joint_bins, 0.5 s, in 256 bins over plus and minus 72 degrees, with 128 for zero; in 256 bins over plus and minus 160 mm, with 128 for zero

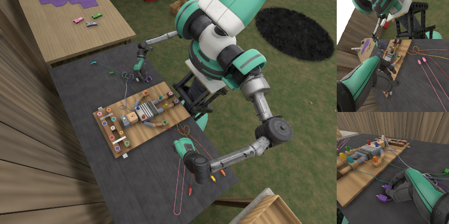R joints -31 31 21 119 83 -62 -15, 308 -249 0, -15 60 -79, 97 25 1, 1, tips 23 37 124, 22 61 126, 5 45 116, -9 33 67, -20 34 60. L joints 99 69 -90 82 130 -94 -110, 461 336 222, 17 -11 -98, 52 86 0, 9, tips 21 -30 124, 21 -63 125, 5 -44 116, -9 -33 67, -20 -34 60. Torso joints 281. Base. Camera 671 409 928, -34 -33 -88, -83 55 12

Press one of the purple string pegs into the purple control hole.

143 144 120 146 113 121 153 4 124 120 130 128 128 128 128 125 125 128 128 128 128 128 128 128 128 128 128 128 128 128 25 128 128 128 128 128 128 128 128 128 128 128 128 128 128 128 128 128 128 128
